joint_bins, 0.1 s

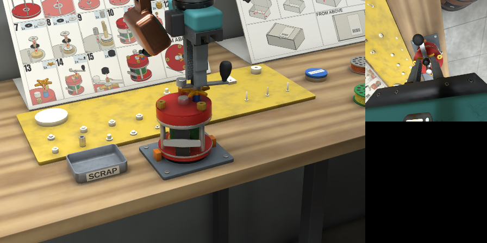R joints -28 -1 104 0 77 -41, 577 278 147, 0 0 -100, -93 36 0, 24. Base. Camera -62 898 515, 66 -60 -45, -69 -73 -3

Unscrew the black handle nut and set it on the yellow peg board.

128 128 128 128 127 150 56 128 128 128
